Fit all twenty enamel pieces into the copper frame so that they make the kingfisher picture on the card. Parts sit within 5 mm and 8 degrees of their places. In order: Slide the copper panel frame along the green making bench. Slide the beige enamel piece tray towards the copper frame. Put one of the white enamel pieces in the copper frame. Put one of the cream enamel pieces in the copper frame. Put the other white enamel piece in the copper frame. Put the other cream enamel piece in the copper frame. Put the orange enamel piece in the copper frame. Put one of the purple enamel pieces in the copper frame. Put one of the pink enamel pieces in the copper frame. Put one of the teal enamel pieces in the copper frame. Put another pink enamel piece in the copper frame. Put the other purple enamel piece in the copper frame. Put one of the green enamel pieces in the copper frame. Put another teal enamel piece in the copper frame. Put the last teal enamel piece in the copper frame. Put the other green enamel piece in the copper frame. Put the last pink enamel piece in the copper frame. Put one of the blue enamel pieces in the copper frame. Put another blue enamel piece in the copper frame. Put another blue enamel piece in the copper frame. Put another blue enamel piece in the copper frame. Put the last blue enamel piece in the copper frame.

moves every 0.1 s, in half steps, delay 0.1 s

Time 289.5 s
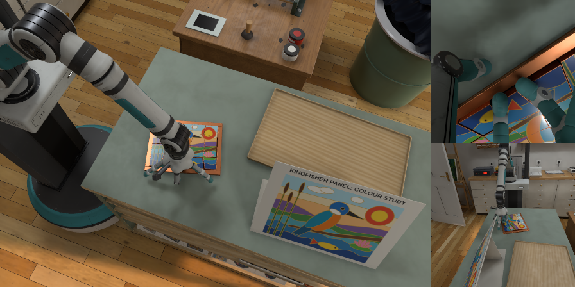C565 R477775356500600500509500600029t500465647i612464629m524504638r493504636l388464629e410639382

R512504544m501514506r500514506
R510502537r500514506
R507502530
R507502524m501514507
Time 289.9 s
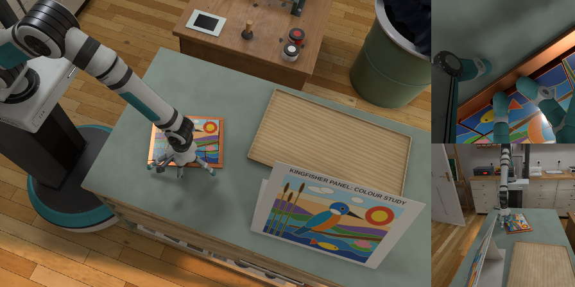C565 R479775361500600500508500600028t500465647i612464629m525503637r494504636l388464629e411640384

Rr500514507
R501502515r500514507
R497502505m501514507r500514507
R493502496500502500500
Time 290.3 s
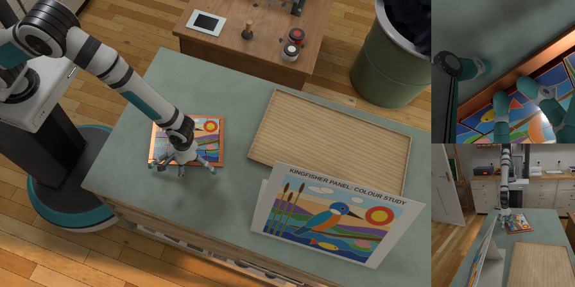C565 R480775362500600500508500600029t500465647i612464629m526503638r495504636l388464629e411640385

R489500487m501514507r500514507
R486494482m501514506r500514506
R489474487m500515506r499514506
R495456495m500515505r496512505
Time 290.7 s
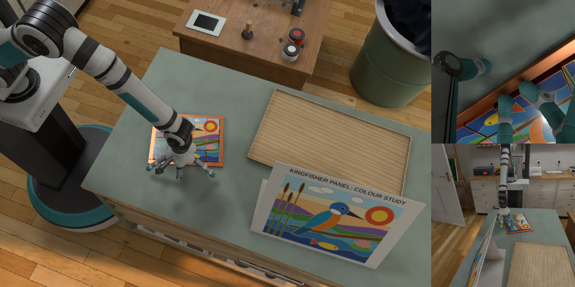C565 R478772359499600500509500600037t500465647i612464629m524515643r494516642l388464629e409638383

R498464501m500515505r491509505
R498486501m500515504r489505503
Rm500516503r491503501
Rm500516503r494503500
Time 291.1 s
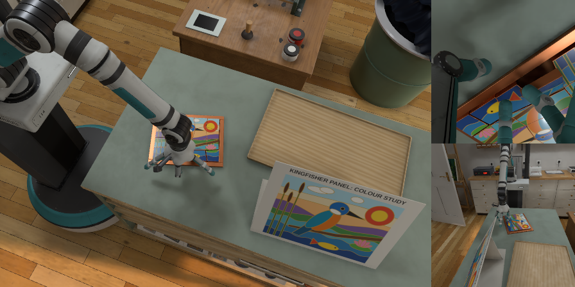C565 R478767358500600500509500600048t500465647i612464629m522522646r484525647l388464629e407636384

R498500501m500516503r497502500
R497500503m500515503
Rm499515503
hold
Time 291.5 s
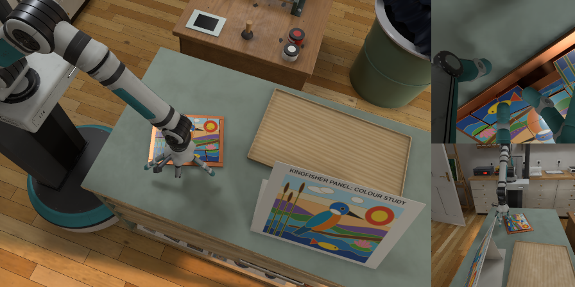C565 R478767358500600500509500600050t500465647i612464629m520524646r481527647l388464629e407636384

Rm499515503
hold
Rm500515503
hold
